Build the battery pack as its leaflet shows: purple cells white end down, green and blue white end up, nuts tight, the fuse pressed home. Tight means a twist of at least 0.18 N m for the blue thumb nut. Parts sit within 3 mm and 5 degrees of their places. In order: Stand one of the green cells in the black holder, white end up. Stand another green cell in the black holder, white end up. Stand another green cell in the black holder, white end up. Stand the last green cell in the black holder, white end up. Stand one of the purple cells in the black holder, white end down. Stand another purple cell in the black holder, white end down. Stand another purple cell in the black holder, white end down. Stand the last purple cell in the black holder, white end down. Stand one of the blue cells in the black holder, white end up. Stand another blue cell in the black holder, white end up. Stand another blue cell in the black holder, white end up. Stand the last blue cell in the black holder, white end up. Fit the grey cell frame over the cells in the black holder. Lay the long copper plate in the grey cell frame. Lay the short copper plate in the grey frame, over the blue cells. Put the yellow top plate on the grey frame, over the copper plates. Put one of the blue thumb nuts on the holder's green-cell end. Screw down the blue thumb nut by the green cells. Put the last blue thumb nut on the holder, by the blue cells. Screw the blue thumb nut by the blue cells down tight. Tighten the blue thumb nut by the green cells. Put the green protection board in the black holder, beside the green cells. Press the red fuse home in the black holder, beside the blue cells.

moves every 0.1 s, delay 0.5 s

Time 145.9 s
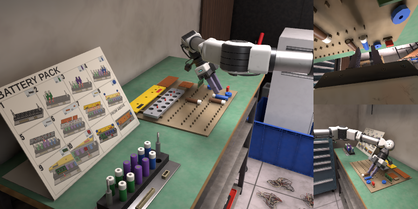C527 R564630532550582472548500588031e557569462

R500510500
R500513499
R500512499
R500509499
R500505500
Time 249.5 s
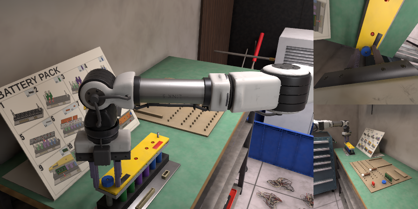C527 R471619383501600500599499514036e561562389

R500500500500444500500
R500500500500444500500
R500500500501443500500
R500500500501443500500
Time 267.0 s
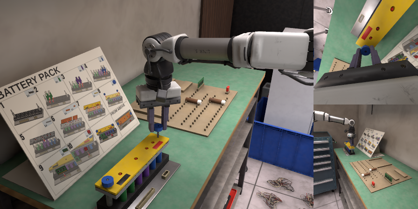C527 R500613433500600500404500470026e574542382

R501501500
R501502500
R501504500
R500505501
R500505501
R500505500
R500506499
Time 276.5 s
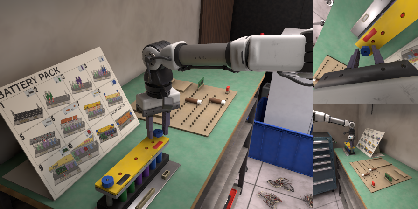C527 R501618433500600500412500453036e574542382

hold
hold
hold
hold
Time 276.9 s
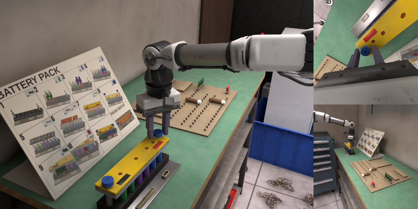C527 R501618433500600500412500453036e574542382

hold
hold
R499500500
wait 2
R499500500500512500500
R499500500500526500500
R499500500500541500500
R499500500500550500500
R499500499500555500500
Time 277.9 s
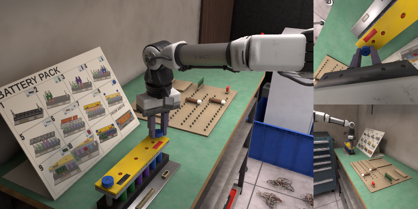C527 R501618433500600500412500453026e574542382

R498500499499557501500
R498500499499557501500
R498500499500557501500
R498501500500557501500
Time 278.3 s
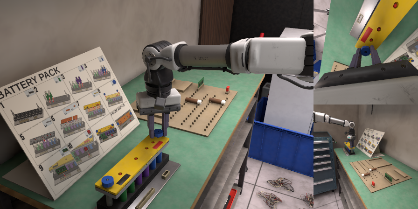C527 R501618433500600500401500483026e574544381

R498501500500557501500
R498501500500557501500
R498501500499557501500
R498501500499557501500
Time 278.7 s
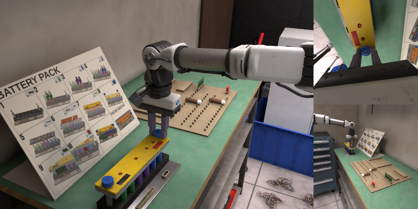C527 R501618433501600500419501558026e573548380

R498501500500557500500
R498501500500557500500
R498501500499557501500
R498501500500557501500
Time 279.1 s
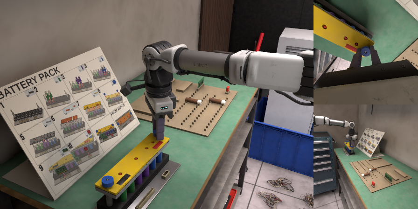C527 R501618433501600500485500599025e573552379

R498501500500557501500
R498501500499557501500
R498501500499557501500
R499501500500556501500
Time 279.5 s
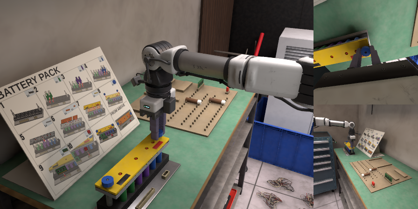C527 R501618433501600500561500580025e573555379

R499501500500556501500
R499501500499557501500
R498501500499557501500e500508499
R499501500500557501500
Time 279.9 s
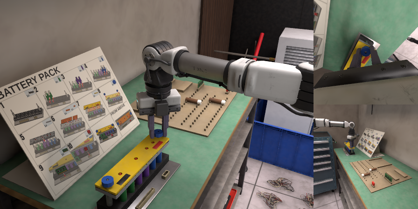C527 R501618433500600500599500512025e573557378

R499501500500557501500
R499501500500557501500
R499501500500555501500
R499501500500546501500
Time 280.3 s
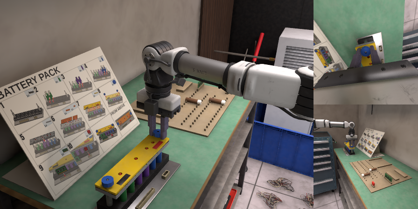C527 R501619433500600500578500437025e572559378

R499501500500535501500
R499501500500520501500
hold
hold
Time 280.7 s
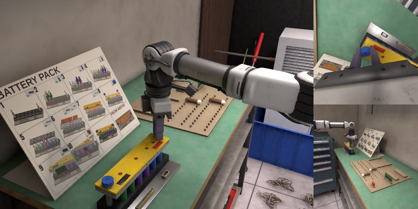C527 R501619433500600500508500400025e572562378

hold
R499501500500500500511
hold
hold
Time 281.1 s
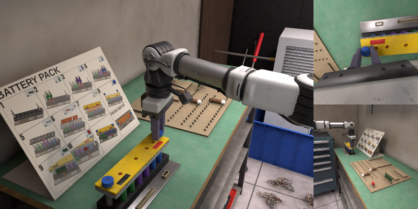C527 R501619433500600500458500409025e572563377

hold
R500500500500493500500
R500499500500481500500
R500500500500467500500
R500500500500454500500
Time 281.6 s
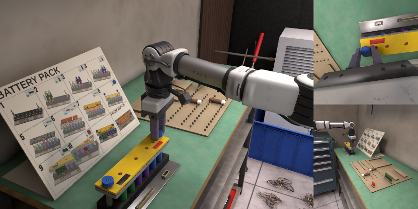C527 R500619433500600500457500410036e572563377

R500500500500447500500
R500500500501444500500
R500500500501444500500e500499500
R500500500500444500500
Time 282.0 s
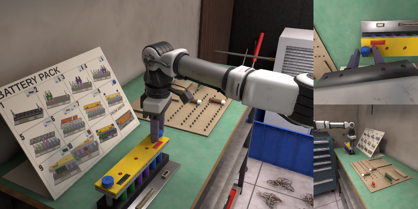C527 R500619433500600500473500404036e572563378

R500500500500444500500
R500500500501444500500
R500500500501443500500
R500500500501443500500
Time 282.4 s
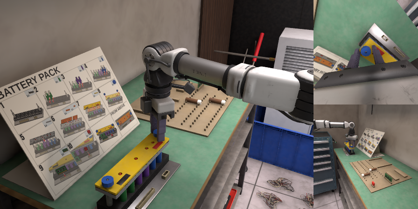C527 R500619433500600500546500411036e572561378

R500500501500444500500
R500500500500444500500
R500500500501444500500
R500500500501444500500
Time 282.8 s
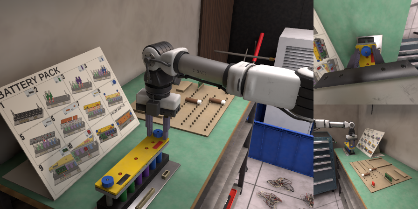C527 R500619433500600500596500471036e572559378

R500499500501444500500
R500499500500444500500e500495501
R500500500500443500500
R500501501501444500500
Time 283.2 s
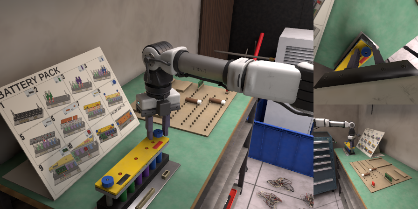C527 R500619433500600499587500549036e572557378

R500500500501444500500
R500499500500444500500
R500500500500443500500
R500500501501444500500
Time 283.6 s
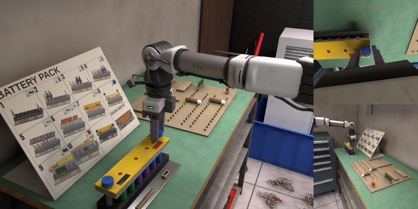C527 R500619433500600500525500597036e573554379

R500500500501444500500
R500500500501444500500
R500500500500444500500
R500500500501444499500
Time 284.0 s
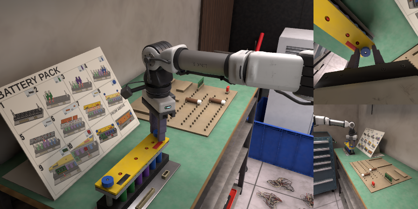C527 R500619433500600500448500585036e573551379

R500500500501449500500e500493503
R500500500500458500500
R500500500500472500500
hold
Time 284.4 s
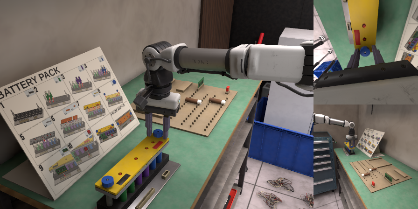C527 R500619433500600500402500522036e573547380

R500500499500497500500
R500500500
R500500500500500500481
hold
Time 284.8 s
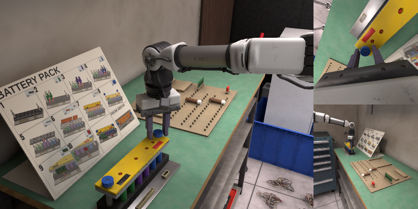C527 R500619433500600500410500457036e574543382

hold
hold
hold
hold
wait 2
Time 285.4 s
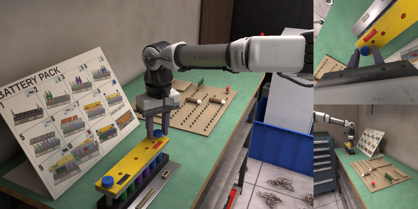C527 R500619433500600500413500451036e574542382

R499500499500512500500
R499500499500526500500
R499500499500541500500
R499500499499551500500
R499500499499556501500
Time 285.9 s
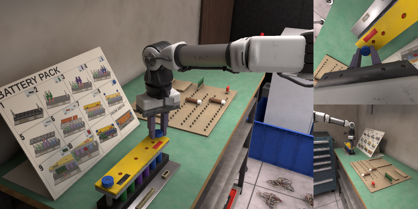C527 R501619433500600500412500452026e574542382

R498500499500556501500
R498500499500556501500
R498500499500557501500
R498500499499557501500
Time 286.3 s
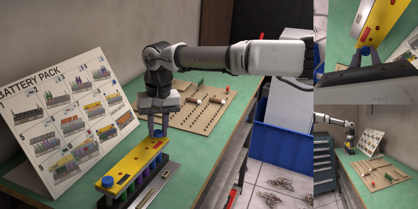C527 R501619433501600501400501492026e573544381

R498500500499557501500
R498500500500557501500
R498500500500557501500
R498500500500557501500
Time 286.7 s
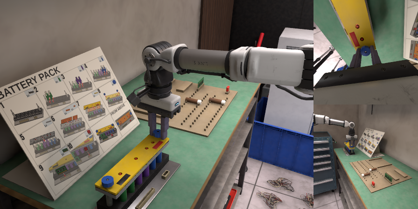C527 R501619433501600500424500565026e573549380

R498500500500557501500
R498500500500557501500
R498500500500557501500
R498500500500557501500
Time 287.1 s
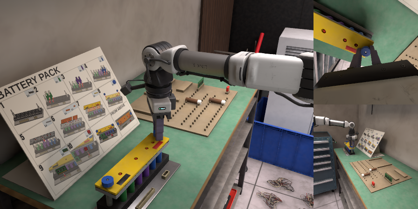C527 R501619433501600500494500600025e573552379

R498500500500557501500
R498500500500557501500
R499500500500557501500
R499500500500557501500
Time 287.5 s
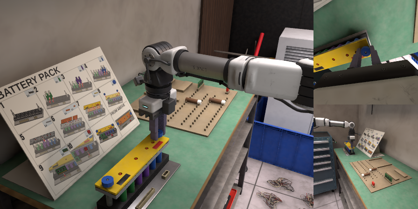C527 R501619433501600500568500574025e573555379

R499500500500557501500
R499500500500557501500
R499500500500557501500
R499500500500556501500
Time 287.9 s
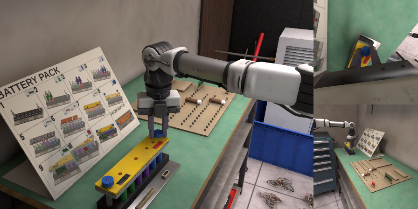C527 R501619433501600500600499503025e573558378

R499500500500556501500
R499500500500556501500
R499500500500555501500
R499500500500547501500
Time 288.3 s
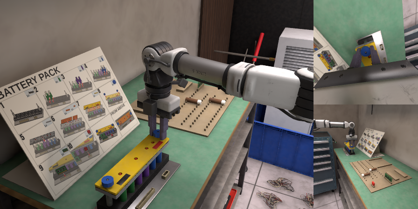C527 R501619433501600500571499429025e572560378

R499500500500535501500
R499500500500520501500
hold
hold
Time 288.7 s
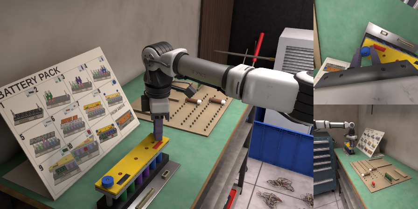C527 R501619433501600500499500400025e572562378

hold
R499500500500500501511
hold
hold
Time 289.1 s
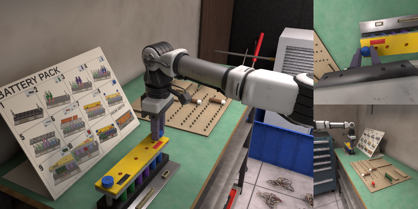C527 R501619433501600500457500410025e572563378

hold
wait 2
R500500500500493500500
R500500500500481500500
R500500500501467500500e501502499
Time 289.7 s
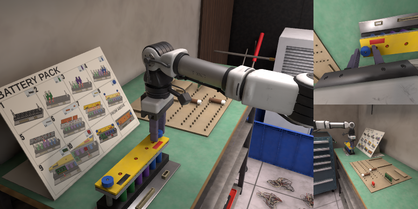C527 R500619433500600500457500410036e572563378

R500500500501454500500
R500501500501447500500
R500500500500444500500
R500500500500444500500
R500500500500444500500
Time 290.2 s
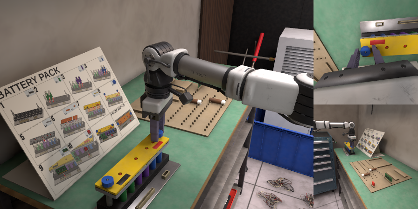C527 R500619433500600500468500405036e572562378

R500500500501444500500
R500500500501444500500
R500500500501444500500
R500500501501443500500
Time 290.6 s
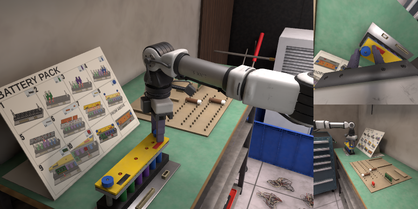C527 R500619433500600500537500407036e573562377

R500500500501443500500e499497501
R500500500500444500500
R500500500500444500500
R500500500501444500500
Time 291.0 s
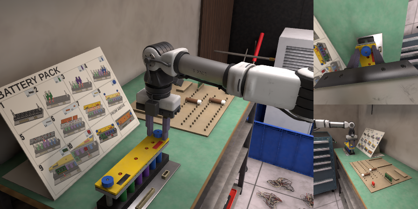C527 R500619433500600500592500462036e573559378

R500500500501444500500
R500500500501444500500
R500499500500444500500
R500500500501443500500
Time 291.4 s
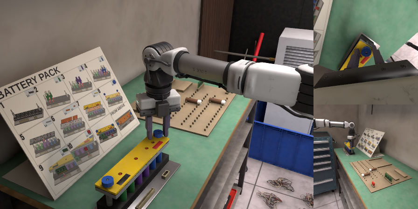C527 R500619433500600500592500540036e573558378

R500500501501443500500
R500500500501444500500
R500499500500444500500e500494502
R500500500500444500500
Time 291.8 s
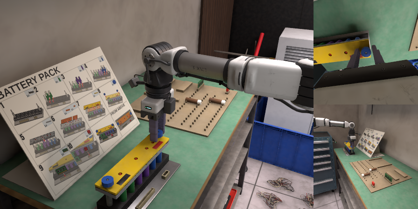C527 R500619433500600500535500594036e573555379

R500500500501444500500
R500500500501444500500
R500500500501444499500
R500500501500444499500
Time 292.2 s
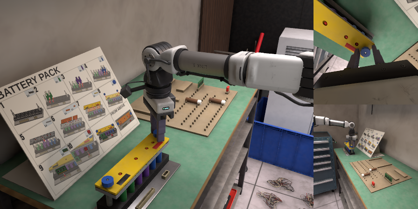C527 R500619433500600500457500590036e573551379

R500500500500449500500
R500499500500458500500
R500500500501472500500
hold
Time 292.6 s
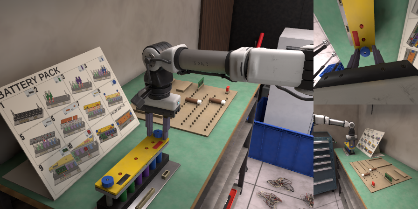C527 R500619433500600500405500532036e573548380

R500500499500497500500
hold
R500499500500500500481
hold
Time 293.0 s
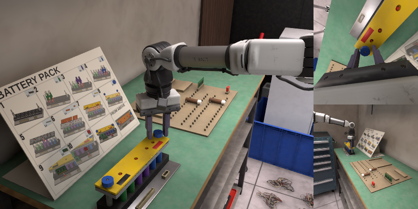C527 R500619433500600500408500462036e573543382

hold
hold
hold
hold
hold
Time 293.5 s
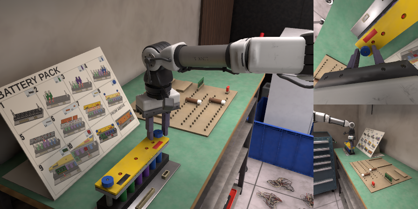C527 R500619433500600500412500452036e574543382

hold
R499500499500512500500
R499500499499526500500
R499500499499541501500
R499501499500551501500
R499501499500556501500
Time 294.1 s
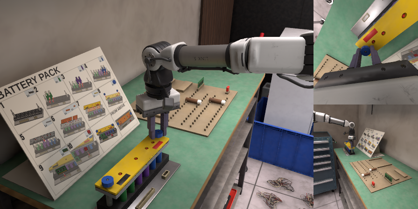C527 R501619433500600501412501452026e574543382

R499501499499556501500
R498501499499557501500e499513496
R498501499499557501500
R497501499500557501500
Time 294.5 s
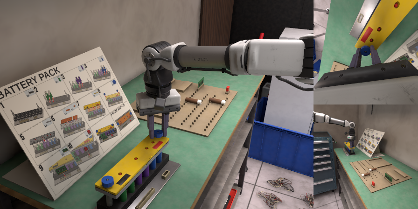C527 R501619433501600500402501482026e573545381

R498501500500557500500
R498501500500557500500
R498501500500557501500
R498501500500557501500
